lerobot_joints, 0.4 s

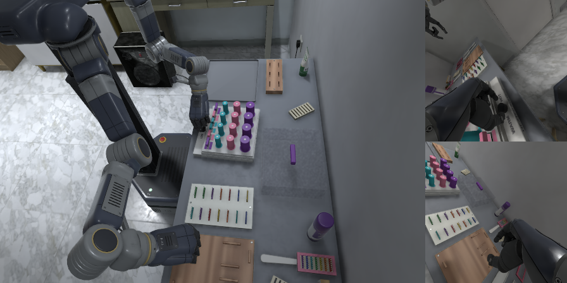R joints 61 60 15 53 26 -112 -83, 372 -632 247, 0 0 -100, 92 40 0, 17, tips 15 24 124, 15 69 126, 6 44 74, -10 40 66, -21 39 60. L joints -37 10 -6 89 28 -73 -57, 319 -124 56, 11 -1 -99, 10 99 0, 17, tips 15 -25 124, 15 -70 126, 7 -43 72, -10 -42 64, -22 -41 58. Torso joints 635. Base. Camera 529 -756 881, -15 55 -82, 99 9 -12
{"right_j1.pos": 61.4, "right_j2.pos": 59.9, "right_j3.pos": 15.0, "right_j4.pos": 53.5, "right_j5.pos": 25.9, "right_j6.pos": -112.1, "right_j7.pos": -82.6, "right_grip.pos": 18, "right_thumb_x.pos": 14.5, "right_thumb_y.pos": 23.9, "right_thumb_z.pos": 124.2, "right_index_x.pos": 15.0, "right_index_y.pos": 69.0, "right_index_z.pos": 125.6, "right_middle_x.pos": 6.4, "right_middle_y.pos": 43.6, "right_middle_z.pos": 74.0, "right_ring_x.pos": -10.0, "right_ring_y.pos": 40.2, "right_ring_z.pos": 66.3, "right_little_x.pos": -21.4, "right_little_y.pos": 39.1, "right_little_z.pos": 59.7, "left_j1.pos": -37.1, "left_j2.pos": 10.2, "left_j3.pos": -5.9, "left_j4.pos": 89.5, "left_j5.pos": 27.6, "left_j6.pos": -72.7, "left_j7.pos": -56.7, "left_grip.pos": 18, "left_thumb_x.pos": 15.4, "left_thumb_y.pos": -24.6, "left_thumb_z.pos": 124.2, "left_index_x.pos": 14.7, "left_index_y.pos": -70.1, "left_index_z.pos": 125.8, "left_middle_x.pos": 6.6, "left_middle_y.pos": -43.1, "left_middle_z.pos": 72.1, "left_ring_x.pos": -9.9, "left_ring_y.pos": -42.1, "left_ring_z.pos": 63.7, "left_little_x.pos": -21.8, "left_little_y.pos": -40.6, "left_little_z.pos": 57.7, "t1.pos": 634.8, "forward.pos": 0.0, "left.pos": 0.0, "turn_left.pos": 0.0}

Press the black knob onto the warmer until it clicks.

{"right_j1.pos": 61.4, "right_j2.pos": 59.9, "right_j3.pos": 15.0, "right_j4.pos": 53.5, "right_j5.pos": 25.9, "right_j6.pos": -112.1, "right_j7.pos": -82.6, "right_grip.pos": 18, "right_thumb_x.pos": 14.6, "right_thumb_y.pos": 24.0, "right_thumb_z.pos": 124.2, "right_index_x.pos": 14.8, "right_index_y.pos": 69.3, "right_index_z.pos": 125.6, "right_middle_x.pos": 6.3, "right_middle_y.pos": 43.8, "right_middle_z.pos": 73.1, "right_ring_x.pos": -10.0, "right_ring_y.pos": 40.2, "right_ring_z.pos": 66.5, "right_little_x.pos": -21.3, "right_little_y.pos": 39.2, "right_little_z.pos": 59.7, "left_j1.pos": -37.0, "left_j2.pos": 10.4, "left_j3.pos": -5.9, "left_j4.pos": 89.6, "left_j5.pos": 27.6, "left_j6.pos": -73.1, "left_j7.pos": -56.5, "left_grip.pos": 12, "left_thumb_x.pos": 15.4, "left_thumb_y.pos": -28.6, "left_thumb_z.pos": 124.2, "left_index_x.pos": 14.9, "left_index_y.pos": -64.5, "left_index_z.pos": 125.3, "left_middle_x.pos": 6.6, "left_middle_y.pos": -42.6, "left_middle_z.pos": 73.3, "left_ring_x.pos": -9.8, "left_ring_y.pos": -40.8, "left_ring_z.pos": 65.2, "left_little_x.pos": -20.9, "left_little_y.pos": -39.2, "left_little_z.pos": 59.4, "t1.pos": 634.8, "forward.pos": 0.0, "left.pos": 0.0, "turn_left.pos": 0.0}
